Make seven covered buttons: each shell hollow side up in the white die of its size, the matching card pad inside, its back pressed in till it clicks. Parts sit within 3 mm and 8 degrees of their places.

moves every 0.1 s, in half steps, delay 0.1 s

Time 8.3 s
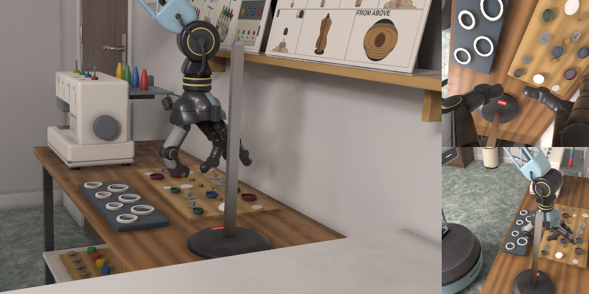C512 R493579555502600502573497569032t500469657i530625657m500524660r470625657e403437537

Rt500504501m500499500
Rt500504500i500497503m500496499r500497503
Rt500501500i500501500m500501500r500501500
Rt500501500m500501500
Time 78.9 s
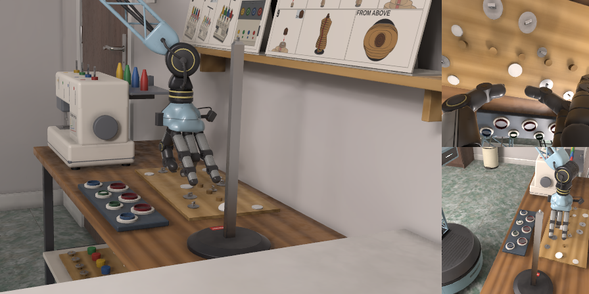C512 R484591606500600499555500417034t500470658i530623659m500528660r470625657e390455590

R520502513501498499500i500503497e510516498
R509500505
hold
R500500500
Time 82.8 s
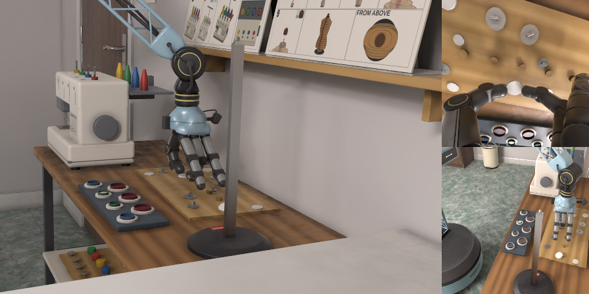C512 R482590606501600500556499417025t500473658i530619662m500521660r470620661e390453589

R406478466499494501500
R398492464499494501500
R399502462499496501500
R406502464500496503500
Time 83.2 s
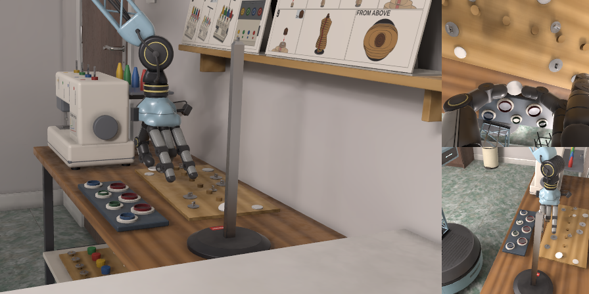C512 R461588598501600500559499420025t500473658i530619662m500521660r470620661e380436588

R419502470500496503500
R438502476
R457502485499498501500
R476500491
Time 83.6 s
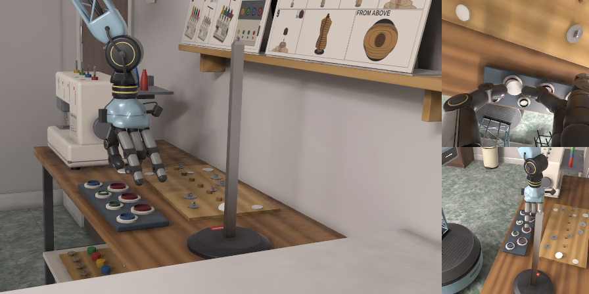C512 R446588592501600500561500421025t500473658i530619662m500521660r470620661e376428585

R490498496
R497500497
hold
hold
hold
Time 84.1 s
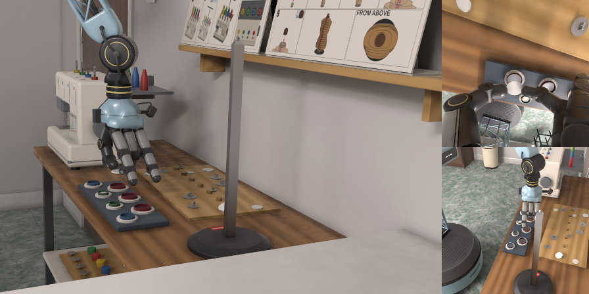C512 R446588592500600500561500421025t500473658i530619662m500521660r470620661e376427585

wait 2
R500504500
R500508500
R499516499
R499522499
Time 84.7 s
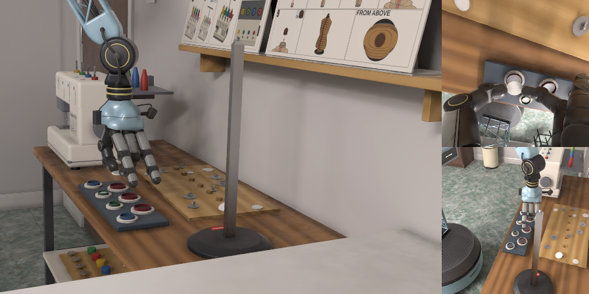C512 R445591592500600500561500421025t500473658i530619662m500521660r470620661e377429585

R499526499
R500524500
R499518499
R499512499
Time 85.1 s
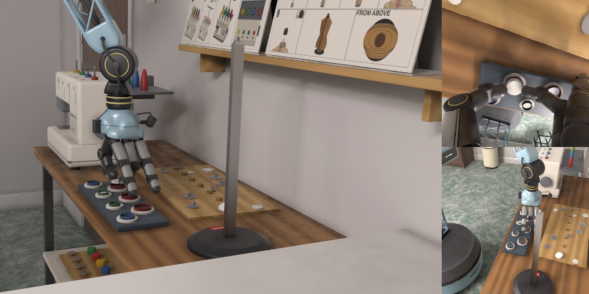C512 R445596592500600500561500421025t500473658i530619662m500521660r470620661e379432586

hold
hold
hold
R500500500i500502498m500499500
R500502500i500501499
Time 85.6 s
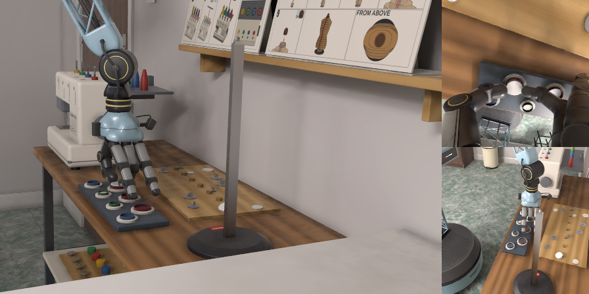C512 R445596592500600500561500421025t500473658i530618663m500521660r470620661e379432585

R500500500t500499500i500501500m500501500
R500496500
R500488500t500498500m500502500
R501482499t500496500i500504497m500505500r500502498
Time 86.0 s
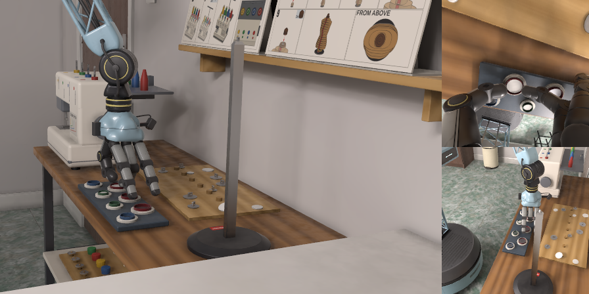C512 R445595592500600500561500421028t500472658i530619662m500523660r470620661e379432585

R514472494501500499500t500497500i500505496m500505500r500503497
R531468487503498497500t500499500r500504497e499486483
R558476474507496495500i500502498e518496468
R579490464508492494500r500502499e540508450
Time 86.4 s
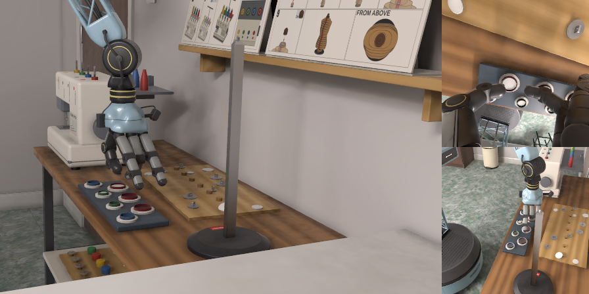C512 R452589589503600502562500422034t500470658i530622660m500527660r470624657e380429581

R593500457511490491500i500503497
R597504456512490487500i500504496
R600506455513490485500
R600506455515490484500r500501499
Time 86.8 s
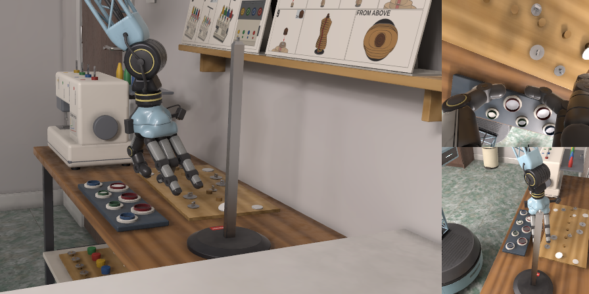C512 R476590579511599512569501428034t500470658i530622660m500527660r470624658e392434567

R601506454515490484500i500505496
R600506453513490485500i500503497
R596506457512490487500
R589506462512492487500
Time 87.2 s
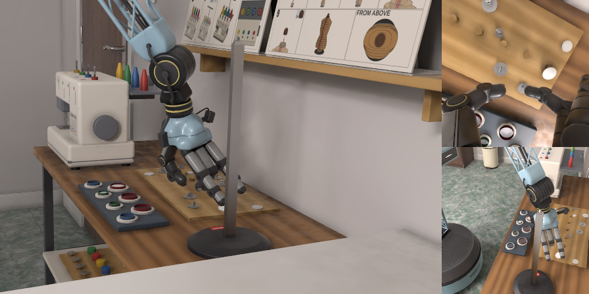C512 R497591570519596521575500434034t500470658i530624657m500527660r470623658e403441549

R575502468508496488500r500502498
R560502473505498491500
R539502484
R524502489
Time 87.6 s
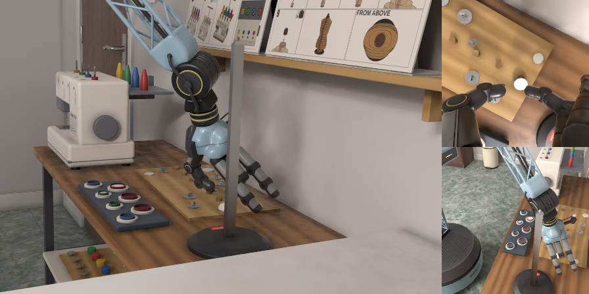C512 R508592565523594525576499435034t500470658i530624657m500527660r470623659e408448541

R511500497501500499500
hold
hold
hold
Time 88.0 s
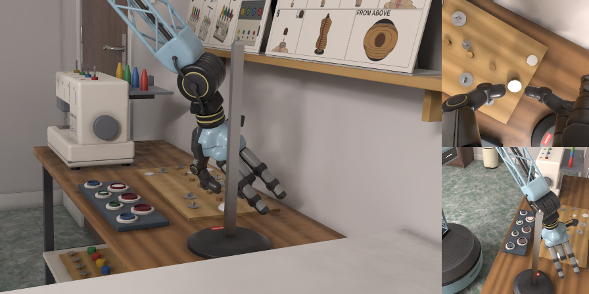C512 R509592564523594525576499435034t500470658i530624657m500527660r470623659e409449540

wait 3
R499506499
R499514499
R499526499
R500530500
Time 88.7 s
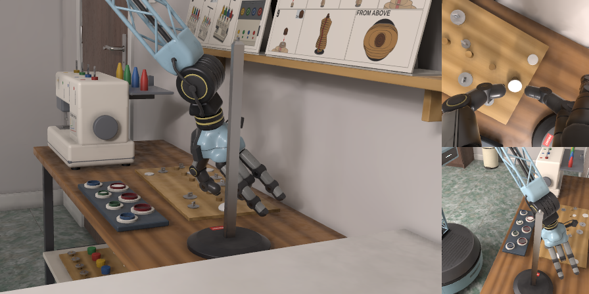C512 R509595564523594525576499435034t500470658i530624657m500527660r470623659e410451540

R499526499
R499518499
hold
hold
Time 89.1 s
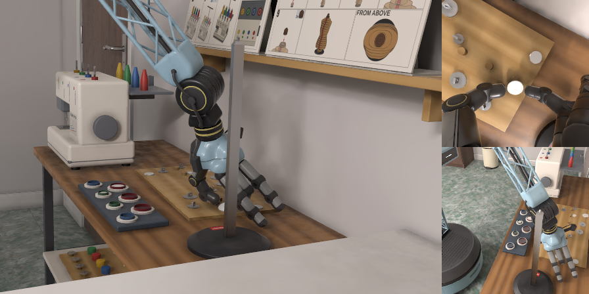C512 R509599564523594525576499435034t500470658i530624657m500527660r470623659e411453539

hold
R500500500
Rt500502500m500498500r500502498
Rt500505500m500495500
Rm500495500
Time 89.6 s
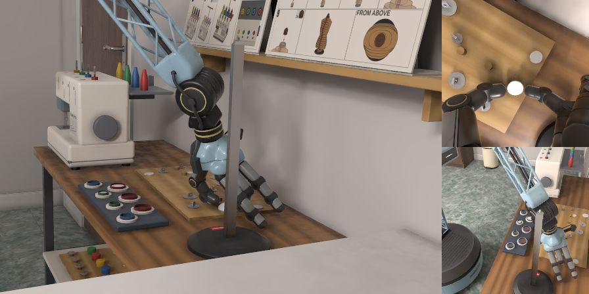C512 R509599564523594525576499435028t500473658i530624657m500524660r470622659e411453539

Rt500504500m500495500
Rt500503500m500495500
Rt500499499m500498499
Ri500497503r500501499
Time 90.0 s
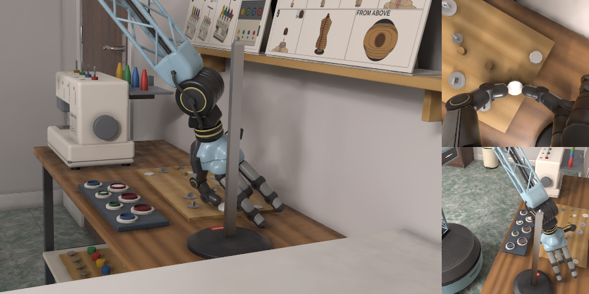C512 R509599564523594525576499435024t500474658i530624657m500522661r470622660e411453539

Ri500495505r500499500
Rt500501500i500494505m500498499r500499501
Ri500497502
Ri500499501
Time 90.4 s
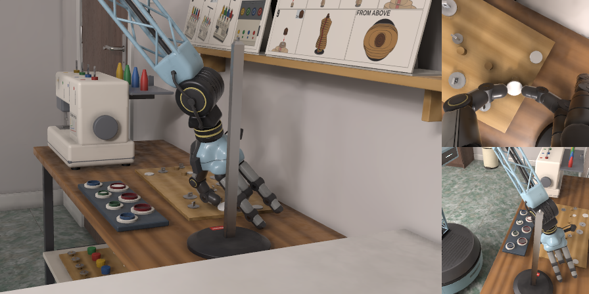C512 R509599564523594525576499435025t500474658i530619662m500521660r470619662e411453539

R500498500i500498501r500501499
R500492500i500497502
R500484500i500498501
R499470499497500500500r500499501
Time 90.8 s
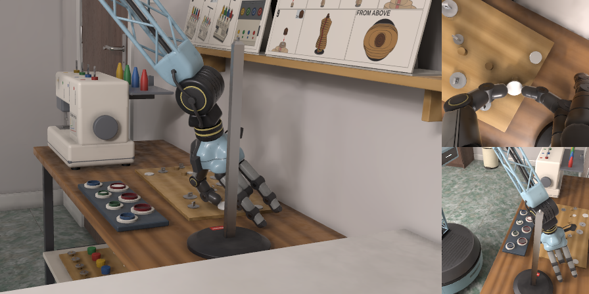C512 R509597564523594525576499435024t500474658i530616663m500521660r470620661e410452539

R490458496494500503500
R467456492493502507500
R445462486491504510500i500499501r500500499
R424478480488504513500
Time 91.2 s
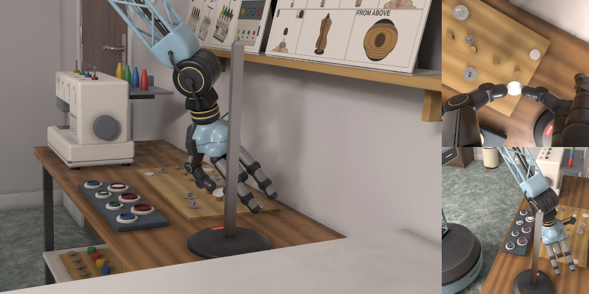C512 R502589562520596520575499434024t500474658i530617663m500521660r470619662e405443544

R411492479484504515500
R405500476481504518500
R405502476481504518500
R410502478482504516500
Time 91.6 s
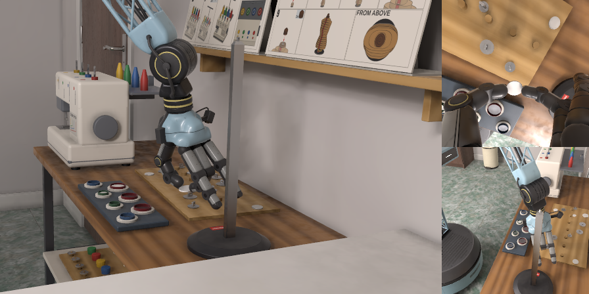C512 R480588556508599507572499431024t500474658i530616664m500521660r470614666e398435553

R420502478485502513500
R434502483489502512500
R450502487492502509500
R466502490
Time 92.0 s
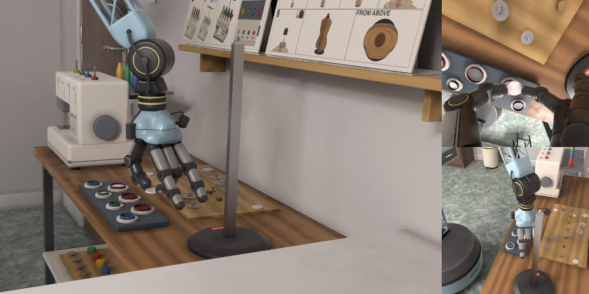C512 R467588552502600500571499430024t500474658i530616664m500521660r470614666e393430558

R477502495497500503500
hold
hold
R500500500
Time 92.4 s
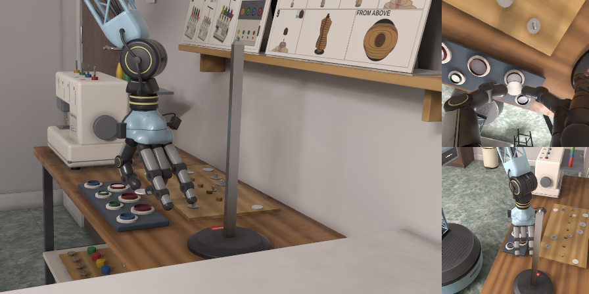C512 R465589552501600500571499430024t500474658i530616664m500521660r470614666e392430559

hold
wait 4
R500504500
R500508500
R500516500e506512508
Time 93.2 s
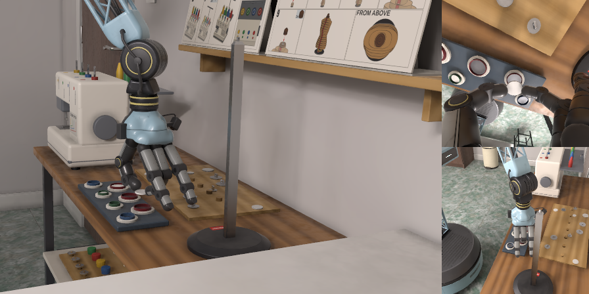C512 R465590552501600499571499430024t500474658i530616664m500521660r470614666e392430559

R500522500
R499526501
R500524500
R500518500
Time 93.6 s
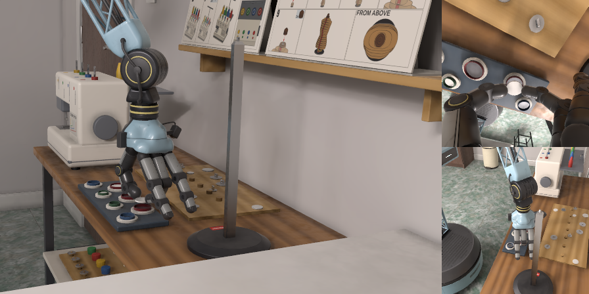C512 R465594552501600499571499430024t500474658i530616664m500521660r470614666e395434561

R500512500
hold
hold
R500500500
hold
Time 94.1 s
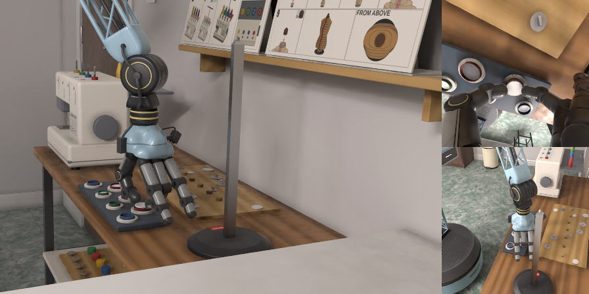C512 R465596552501600499571499430024t500474658i530616664m500521660r470614666e395435560

Rm500499500r500505496
Rt500501500r500502499
R500502500t500499500m500501500r500501500
R500500500
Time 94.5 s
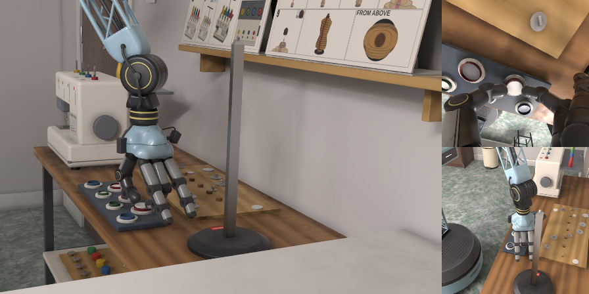C512 R465596552501600499571499430024t500474658i530616664m500522660r470615665e395435560

R500496500t500498500m500501500r500499501
R500490500t500498500i500501500m500502500
R500482500i500504497m500503500r500505496
R511474502501500499500i500506495m500503500r500508494
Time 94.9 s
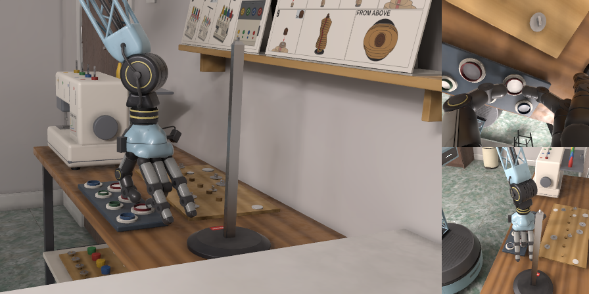C512 R465595552501600499571499430028t500472658i530617663m500523660r470614666e394434560

R527468509i500505496r500507494
R555476514504500496500t500501500i500503497r500506495
R578488522507500493500i500505496
R592500524508500491500i500504497r500505496
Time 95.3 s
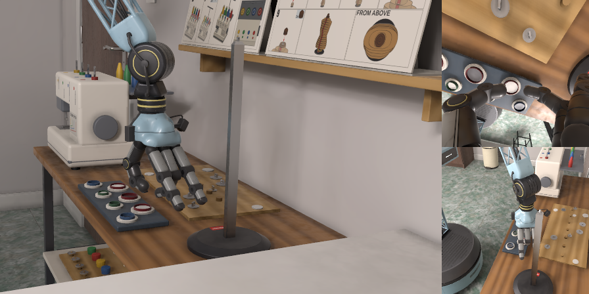C512 R476589555504600502571499430030t500472658i530621660m500525660r470622660e396435559

R598506526511500488500
R599506528512500487500
R600506526513500485500
R599506528513500485500
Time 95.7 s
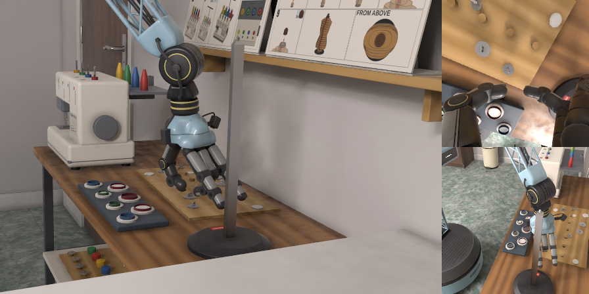C512 R497590562512599510571498430029t500473658i530623658m500525660r470625657e403445555

R599506528513500485500i500502498
R596504525512500487500
R589504524509500490500
R573504520508500491500
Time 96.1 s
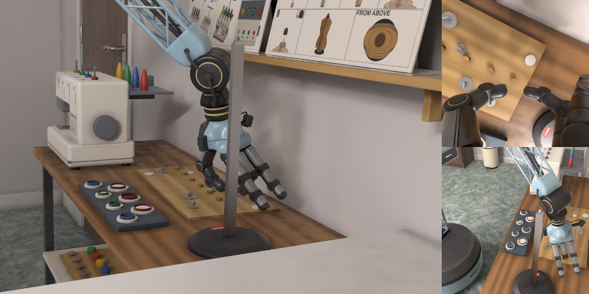C512 R518591567519597518572498430029t500473658i530623659m500525660r470625657e410458551

R556504516505500491500
R537502509
R523502507
R513500504
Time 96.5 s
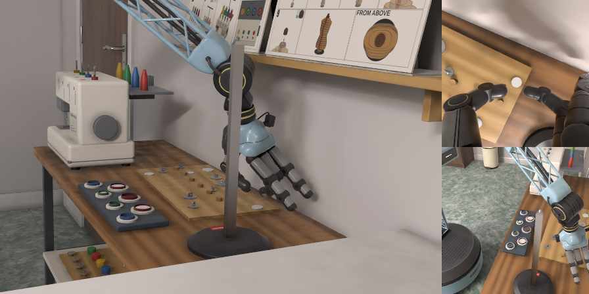C512 R527592570522596519572498430029t500473658i530623659m500525660r470625657e413466550

R503500500
hold
hold
hold
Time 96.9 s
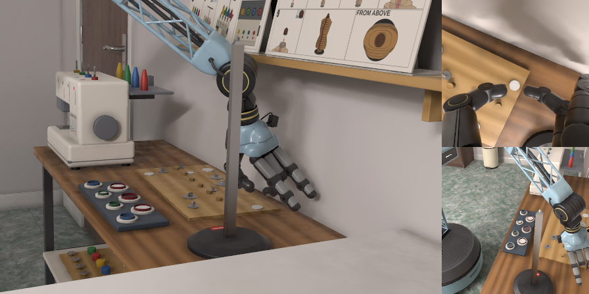C512 R528592570523595520571497430029t500473658i530623659m500525660r470625657e413466550

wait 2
R500504500
R500510500500500503500
R500518500499500504500
R501526499497500506500
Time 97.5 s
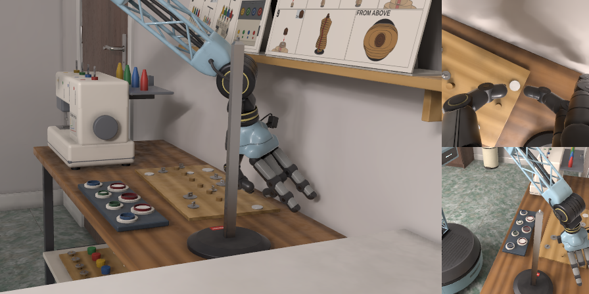C512 R528593570522596520571498430029t500473658i530623659m500525660r470625657e414469550

R501528501
R500528500499500501500
R500520500499500501500
R500512500
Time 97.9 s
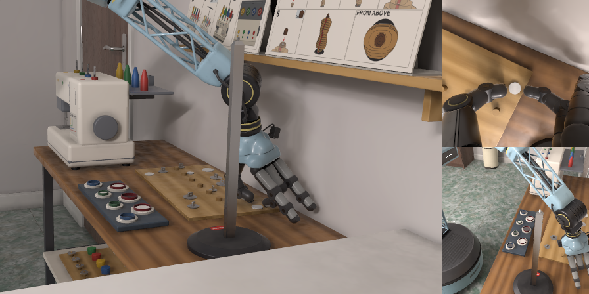C512 R528599570519596518572499430029t500473658i530623659m500525660r470625657e415474550

R500508500
hold
Rt500499500
hold
Rt500501500i500502498m500499500
Rt500504501m500496501
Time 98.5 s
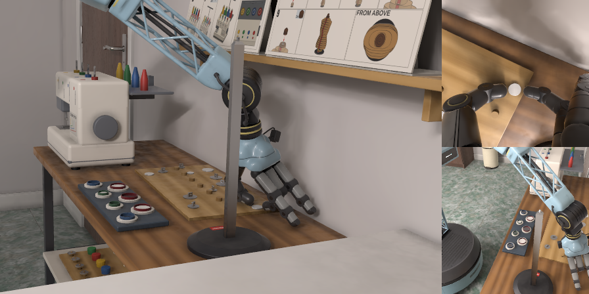C512 R528600570519597518572499430029t500473657i530622659m500525660r470625657e415475551

hold
Rt500504501m500496501
Rt500503500m500495500
Rt500503500m500495500
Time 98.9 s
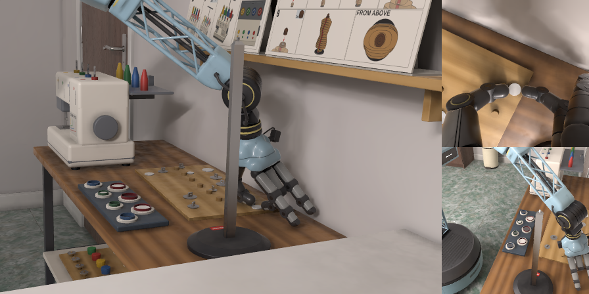C512 R528600570519597518572499430020t500477658i530622660m500520660r470625657e415475551

Rt500503500m500495500
Rt500499500m500499500r500499501
Ri500501499m500499499r500497502
Rr500497503
Ri500501499r500497503
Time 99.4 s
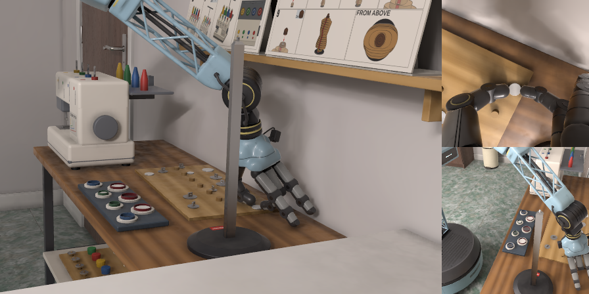C512 R528600570519597518572499430019t500477657i530621661m500519660r470623659e415475550

hold
Ri500501499r500499501
R497502500
R497494500
R499484499
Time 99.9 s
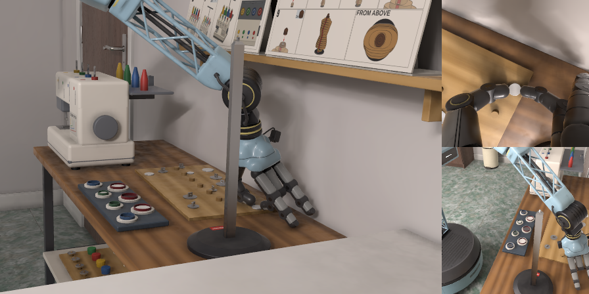C512 R528600570519597518572499430019t500477657i530619662m500519660r470621660e415474551

R499464499501496496500m500499500
R490450496503492494500
R465446485500484500500m500499500
R439456469495476506500t500501500
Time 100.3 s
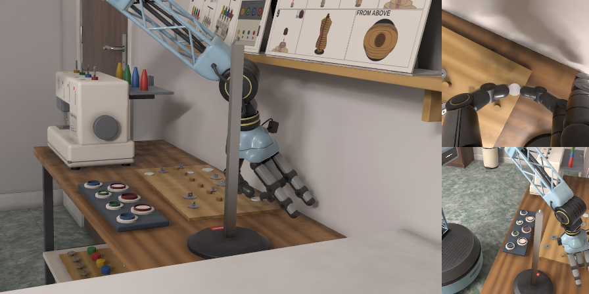C512 R524591569520596520576498435019t500477658i530619662m500518660r470621660e413463548

R419474462495468506500e476424479
R406490458497464506500m500499500
R401498454499460504500
R401500451499456504500
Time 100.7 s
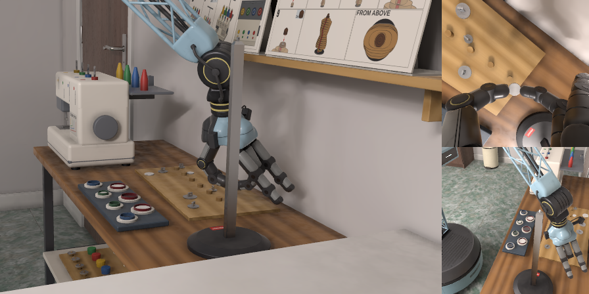C512 R505587560512597521590498457018t500477658i530619662m500518660r470621660e408447541

R400500453499456504500
R400502455500456503500
R400502455503458503500
R401502454503460503500
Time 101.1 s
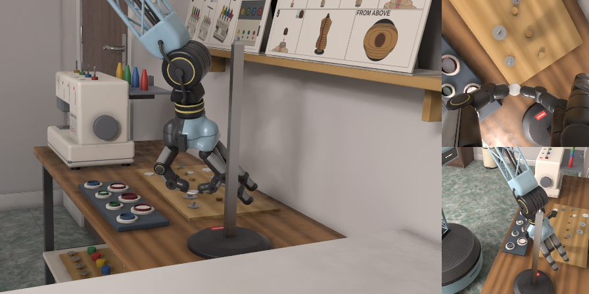C512 R484588550505597524599498488018t500477658i530619662m500518660r470621660e403435527

R406502455502466504500m500498499
R412502458502472504500
R426500465503478503500
R442500472501486501500
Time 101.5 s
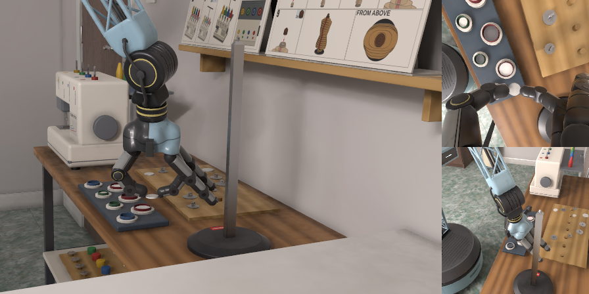C512 R465588541499597525600498510018t500477658i530619662m500518660r470621660e398428516

R461502481500492503500
R477502490
R490500493
hold
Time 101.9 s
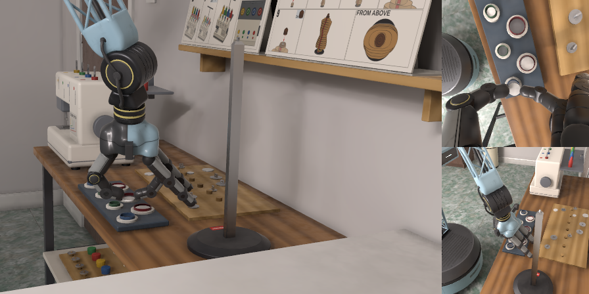C512 R459588538497597525599499513018t500477658i530619662m500518660r470621660e396426513

hold
hold
hold
hold
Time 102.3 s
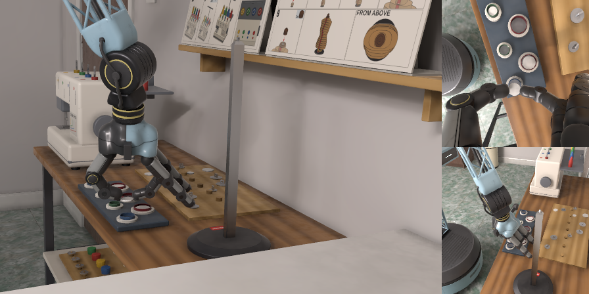C512 R459588538497597525599500513018t500477658i530619662m500518660r470621660e396426513

hold
R500504500
R500508500
R500516500
R500522500
R501528499
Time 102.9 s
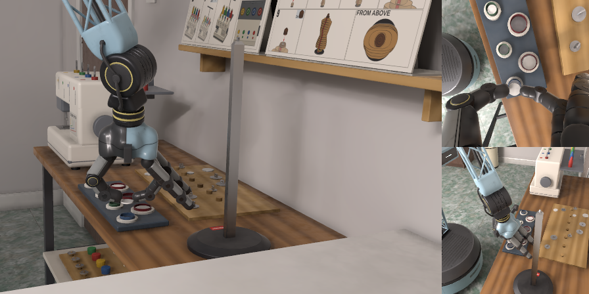C512 R459591538497597525599500513018t500477658i530619662m500518660r470621660e398428513

R501526499
R500518500
R500510500
R500506500
